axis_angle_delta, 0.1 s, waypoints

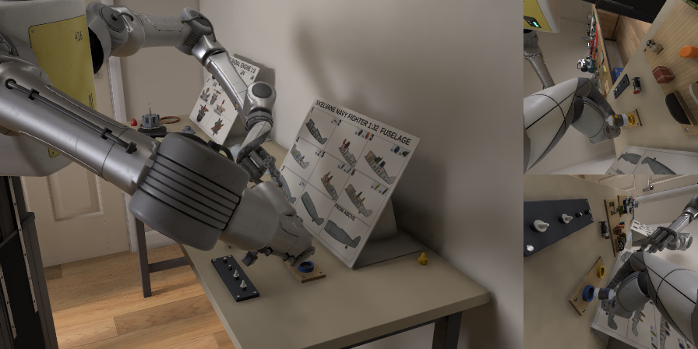R 544 57 60, 61 35 -71, -50 87 0, 10, tips 15 31 134, 17 66 136, 7 48 68, -11 47 60. L 464 220 124, 56 -43 -71, 61 79 0, 10, tips 15 -30 134, 17 -65 136, 7 -49 68, -11 -46 60. Base. Camera 561 -902 597, -10 92 -37, 100 10 -2

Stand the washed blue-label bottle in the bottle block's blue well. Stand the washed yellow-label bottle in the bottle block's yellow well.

right position: -0.1 -0.2 0.0; rotation: -0.39 0.07 0.92 0.5; gripper: 0.0; thumb: 0.2 1.2 -0.4; index: 0.2 -1.2 -0.3; middle: 0.0 0.0 0.1; ring: 0.0 0.0 0.0
left position: 0.0 0.0 0.0; rotation: -0.03 -0.55 -0.83 0.9; gripper: 0.0; thumb: 0.1 -1.2 -0.3; index: 0.1 1.1 -0.3; middle: 0.0 0.0 0.0; ring: 0.0 0.0 0.0
base: 0.0 -0.1 -0.1
